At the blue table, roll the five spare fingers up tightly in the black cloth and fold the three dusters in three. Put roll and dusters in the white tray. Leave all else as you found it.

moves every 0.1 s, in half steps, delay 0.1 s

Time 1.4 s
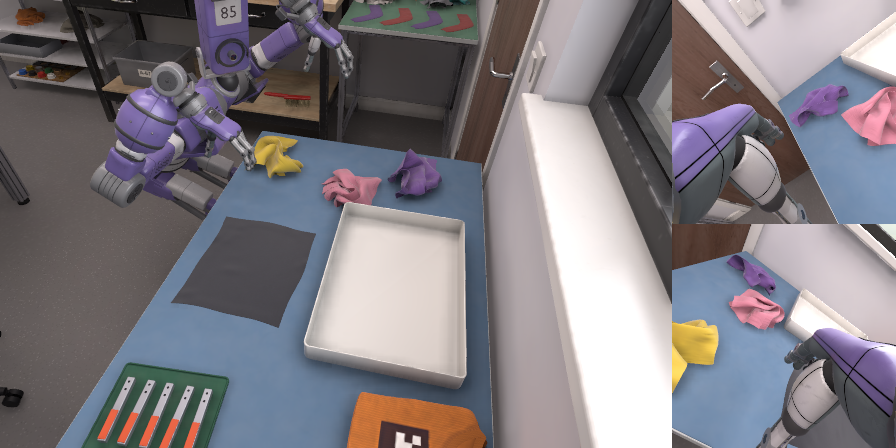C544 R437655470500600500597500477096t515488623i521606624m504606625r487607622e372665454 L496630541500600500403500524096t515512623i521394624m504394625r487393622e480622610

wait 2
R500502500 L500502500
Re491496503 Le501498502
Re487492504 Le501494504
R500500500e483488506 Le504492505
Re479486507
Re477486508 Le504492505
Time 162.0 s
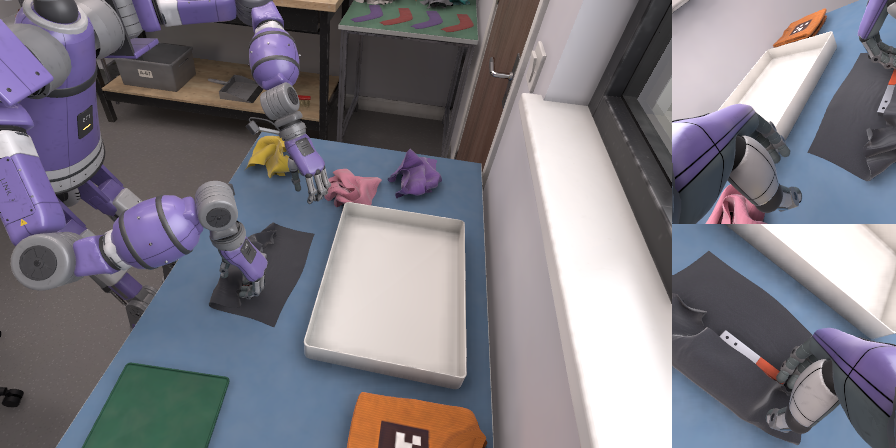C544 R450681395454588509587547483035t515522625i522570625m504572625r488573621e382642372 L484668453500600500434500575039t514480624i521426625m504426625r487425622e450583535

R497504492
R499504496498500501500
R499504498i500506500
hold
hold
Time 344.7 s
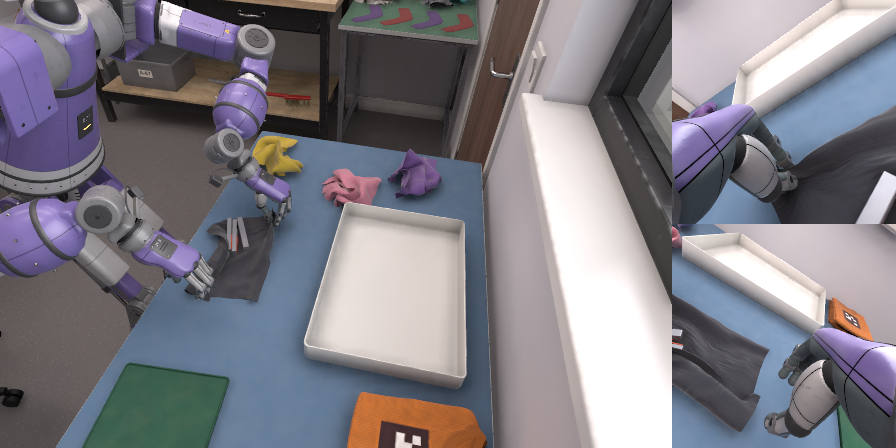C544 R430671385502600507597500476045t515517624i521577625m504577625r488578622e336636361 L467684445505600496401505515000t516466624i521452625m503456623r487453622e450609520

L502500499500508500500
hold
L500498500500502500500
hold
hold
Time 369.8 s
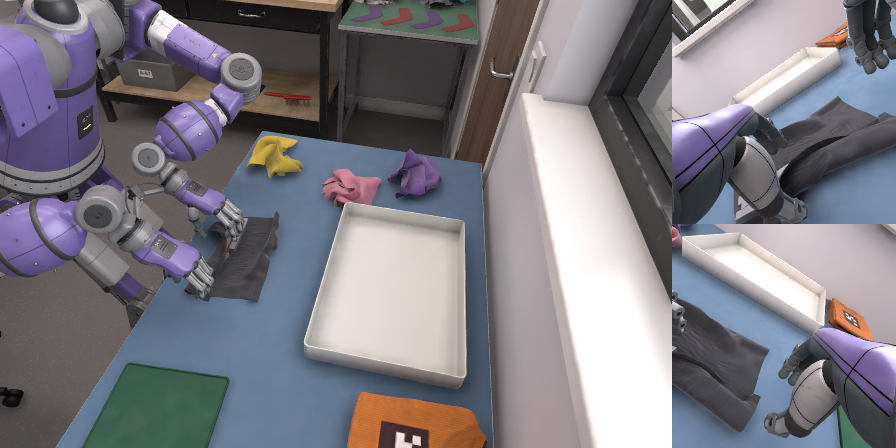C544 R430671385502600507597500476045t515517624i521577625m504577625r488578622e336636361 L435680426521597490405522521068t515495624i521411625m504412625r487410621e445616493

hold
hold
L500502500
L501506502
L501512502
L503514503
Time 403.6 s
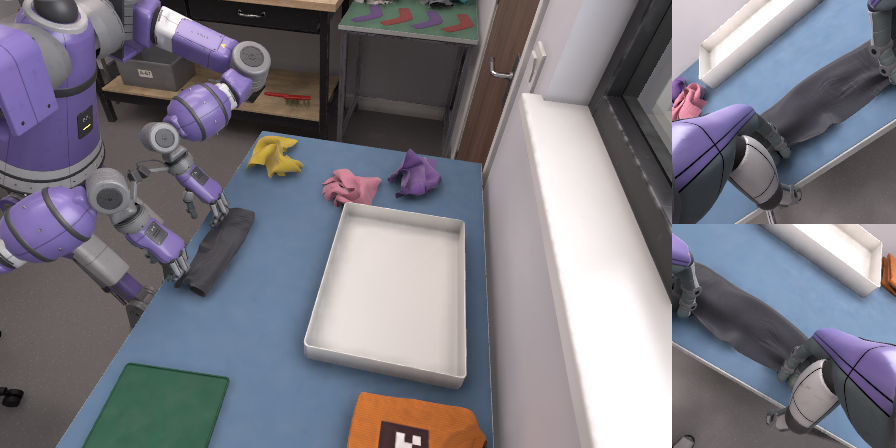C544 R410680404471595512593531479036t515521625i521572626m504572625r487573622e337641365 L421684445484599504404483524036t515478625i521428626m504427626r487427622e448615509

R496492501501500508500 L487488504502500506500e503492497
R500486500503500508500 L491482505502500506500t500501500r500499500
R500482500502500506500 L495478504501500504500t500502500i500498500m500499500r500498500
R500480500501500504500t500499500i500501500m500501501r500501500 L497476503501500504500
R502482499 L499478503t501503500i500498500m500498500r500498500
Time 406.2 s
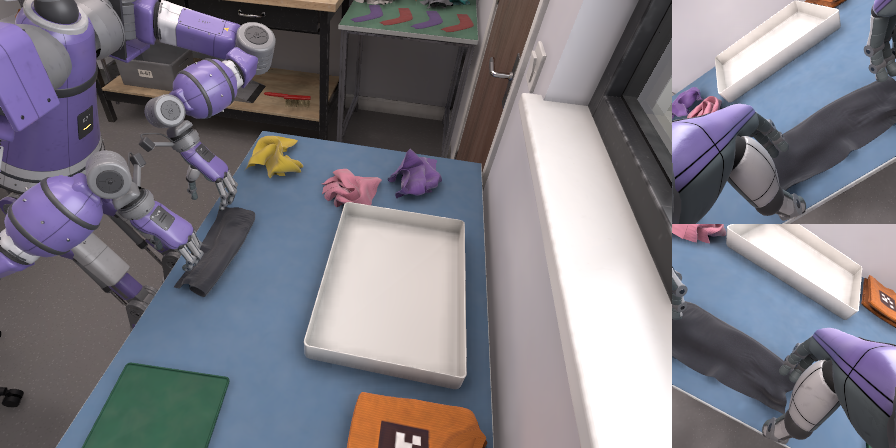C544 R420668402480597514595523479058t515510625i522583626m504583625r487584622e346641364 L427670446486599495404488524059t515490625i521417626m504416626r487415622e451607517

R519506500499502490500 L523502492496498495500m500499500r500499500
R519506500499500490500 L523502492496498495500t500502500m500498500r500498500e500494500
R522506501498500488500 L524504490497500492500e501494497
R522508501498502488500 L525504492497500492500i500498500e502496499
R520508502498502488500 L523504492497498492500
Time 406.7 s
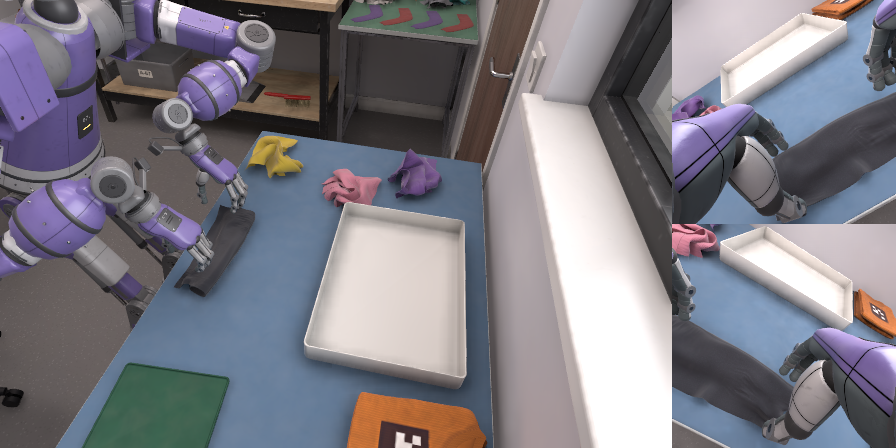C544 R426669403490599513597513478059t515510625i522583626m504584625r487584622e345643365 L434671444492599492403494524063t515492625i521415626m504414626r487413622e451606518

R522508501498502488500 L524504490497498492500t500502500m500498500r500498500
R523510501497502486500 L523506488497500492500
R524514503497502486500 L525512487497500492500i500499500
R520518504496500489500 L524514490498500494500
R518520503497500491500 L520518491498500494500
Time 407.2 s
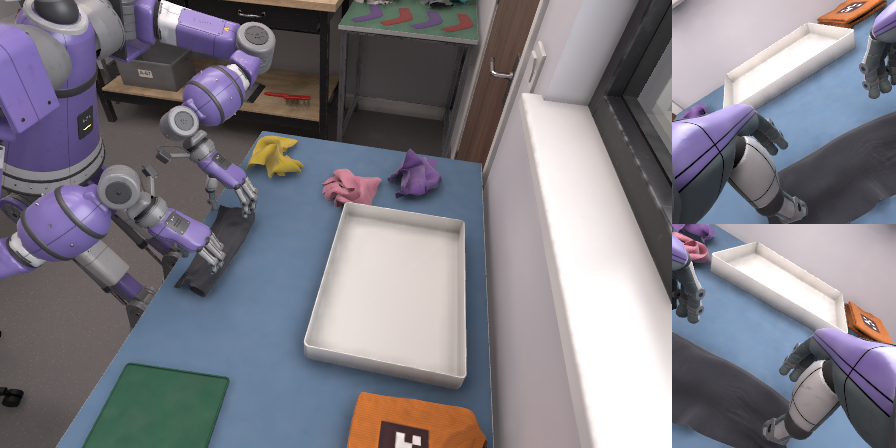C544 R432672403502599511597501476059t515510625i522583626m504584625r487584622e344646368 L441673441499599490403501523067t515494625i522413626m504412626r487412622e451607517

R511522501497500492500 L513520494
R504524501 L505522496499498498500e497508492
R500526500 L500524500
R500526500 L498526501
R500520500 L500520500
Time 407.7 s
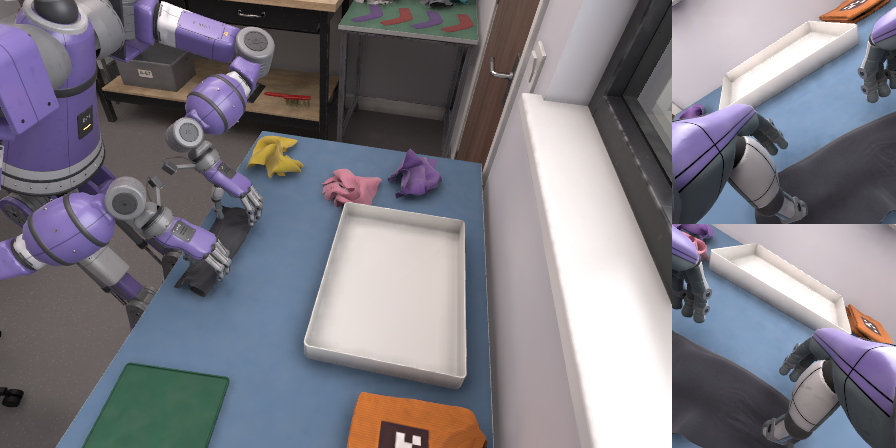C544 R434679403506599509597497476059t515510625i522583626m504584625r487584622e342647371 L443678440501599489403503523067t515494625i522412626m504412626r487412622e450609516

R500512500 L502512499
L500506500
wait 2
R500500500
L500502500
R500504500 L500504500
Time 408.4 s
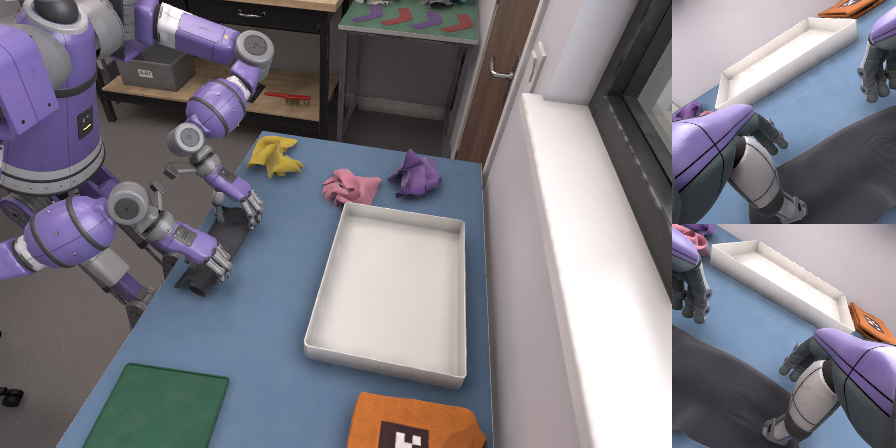C544 R434681403506599509597497476059t515510625i522583626m504584625r487584622e341648372 L443681440501599489403503523067t515494625i522412626m504412626r487412622e450611516

R500506500 L500506500
R500508500 L500508500
R500508500502502499500 L500508500
R500510500 L500510500
R500510500 L500510500
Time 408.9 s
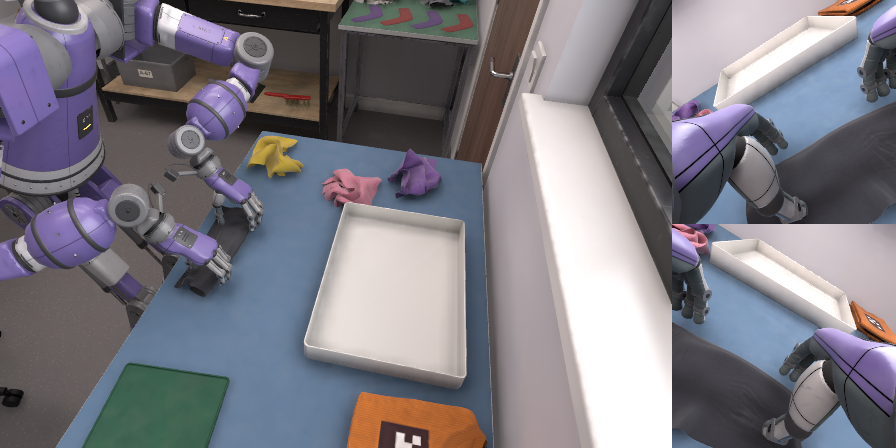C544 R434682403506599510597497476059t515510625i522583626m504584625r487584622e340648372 L443682440501599489403503523067t515494625i522412626m504412626r487412622e449612516

R498510501 L500510500
R498510501 L500510500
R500510500 L498508501500502500500
R500508500 L498508501e501498497
R500506500 L501506502
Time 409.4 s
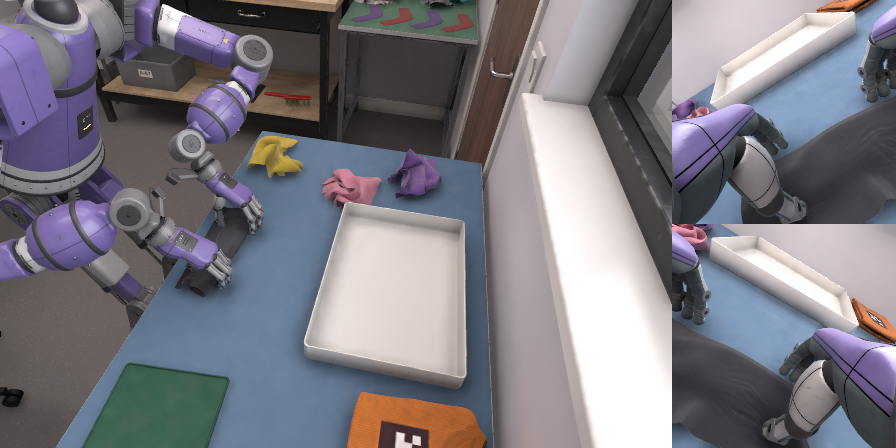C544 R434685403506599510597497475059t515510625i522583626m504584625r487584622e339649373 L443685440501599489403503523067t515494625i522412626m504412626r487412622e449614516

R500506500 L500504500
hold
L500502500
hold
Rt501499500 Lt501501500
hold
Rt501504500i499495500m500495500r500495500 Lt500496500i499502500m500505500r500505500
Rt500504500 Lt500496500
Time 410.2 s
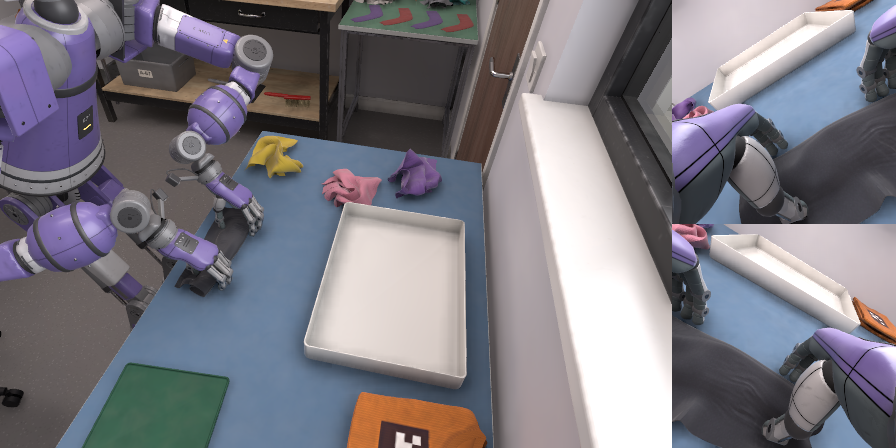C544 R434686403506599510597497475059t515510625i522583626m504584625r487584622e339649374 L443686440501599489403503524067t515495625i522412626m504412626r487412622e449614515

Rt500505500m500495500r500495500 Lm500505500r500505500
Rt500504500i500495500m500495500r500495500 Lt500496500i500502500m500505500r500505500
Rt500504500i500495500m500495500r500495500 Lm500505500r500505500
Rt500504500i500494500m500495500r500495500 Lt500496500m500505500r500505500
Rt500505500i500494500m500495500r500494500 Lt500496500i500502500m500506500r500505500
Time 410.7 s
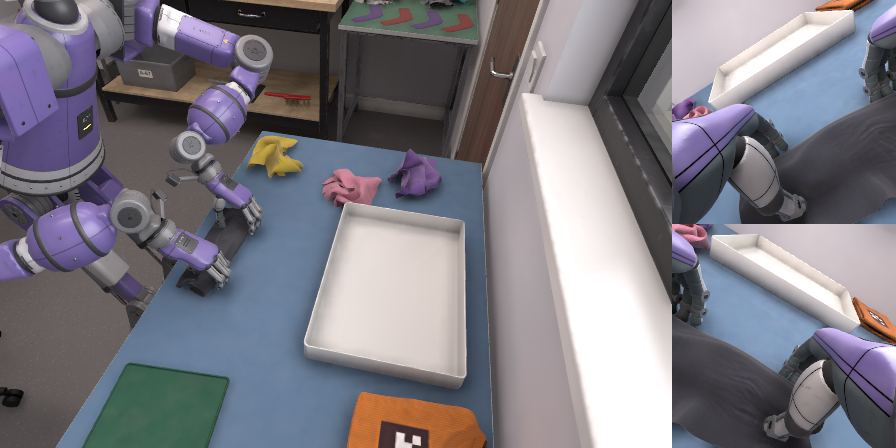C544 R434686403506599510597497475047t515514625i521576626m504576625r487576622e339649374 L443686440501599489403503524058t515490625i521415626m504420626r487420622e449614515

Rt500505500i500494500m500495500r500494500 Lt500496500m500506500r500505500
Rt500505500i500494500m500495500r500494500 Lt500496500i500502500m500506500r500505500
Rt500506500i500494500m500495500r500494500 Lt500495500i500503500m500506500r500505500
Rt500506500i500493500m500495500r500494500 Li500503499m500507499r500506500
Rt500507500i500493500m500495500r500494500 Lt499495500i500504499m500507499r500506500
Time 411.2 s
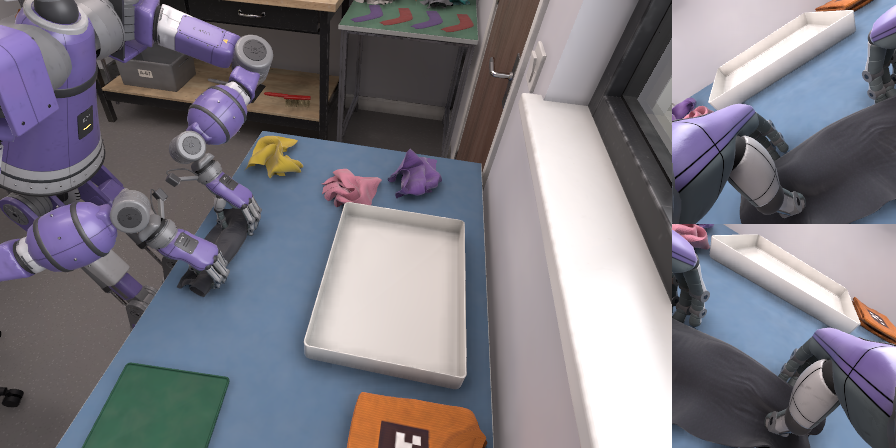C544 R434686403506599510597497475034t515518625i521567626m504568625r487567622e339649374 L443686440501599489403503524050t516487625i521418626m504427626r487427622e449614515

Rt500508499i500492499m500495500r500494500 Lt499495500i500505500m500507499r500506500
Rt500504499i500495499m500494500r500494499 Li500505500m500507499r500506500
Rm500494499r500493499 Lt499499499i500505500m500507499r500506500
Rm500493499r501493499 Li500505500m500504499r501507499
Rm500493499r501493499 Li500505500m501502499r501507499
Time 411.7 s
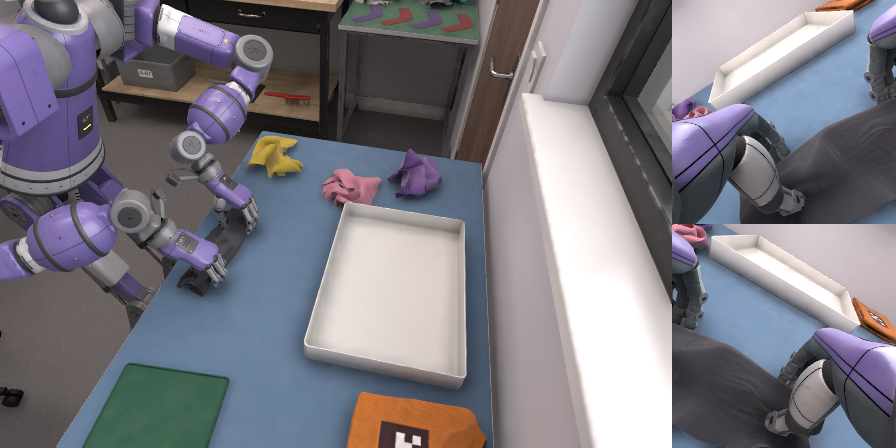C544 R434686403506599510597497475031t515517625i521563626m504562626r487560622e339649373 L443686440501599489403503524043t516486625i521425625m503432626r487434623e449614515

Rm500493499r501498499 Li500505500r500507499
Rt500511498i500494498m500497498r500497499 Li500505500r500502499
Rt500518497i500491497m501496497r500496498 Li500505500
Rt501524495i500488496m501494496 Li500506500
Rt501525495i499488496 Li500507500
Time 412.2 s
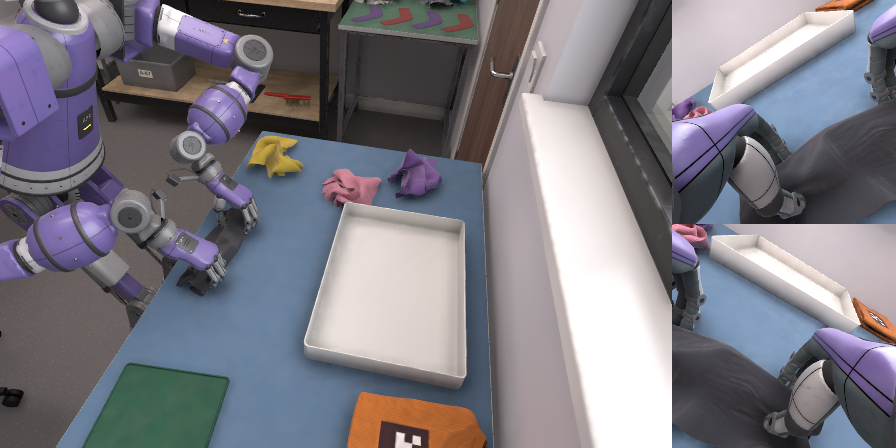C544 R434686403506599510597497476030t516516625i521562626m504560626r487558622e339649373 L443686440501599489403503524041t516488624i521431626m504433626r487437622e449614515

Li500508499
Lt500492500i500506498m500502499
Lt500484499i500509497m500504499r500502499
Lt501478497i500512496m500506498r501503499
Lt501478497
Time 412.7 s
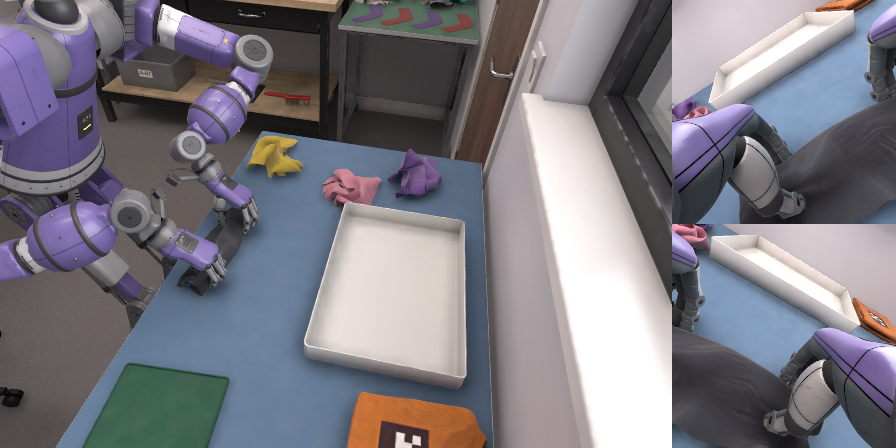C544 R434686403506599510597497476029t517517625i520562626m504560626r487558622e339649373 L443686440501599489403503524039t515488624i521433626m504434625r487437622e449614515

hold
Lr500503499
hold
hold
Li499513497
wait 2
Lm500506498
